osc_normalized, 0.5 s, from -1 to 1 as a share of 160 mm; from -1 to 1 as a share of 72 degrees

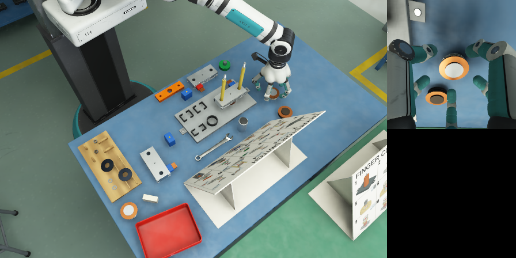R 700 393 47, 6 5 -100, 76 64 8, 79, tips 0 -47 146, 45 -14 146, 27 38 146, -28 38 146, -45 -14 146. Base. Camera 1035 -326 1025, -36 33 -87, 67 74 0

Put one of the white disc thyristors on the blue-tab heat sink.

[-0.003, 0.003, -0.154, 0.000, 0.000, 0.000, 0.00, 0.000, 0.000, 0.000, 0.000, 0.000, 0.000, 0.000, 0.000, 0.000, 0.000, 0.000, 0.000, 0.000, 0.000, 0.000, 0.000, 0.000, 0.000]
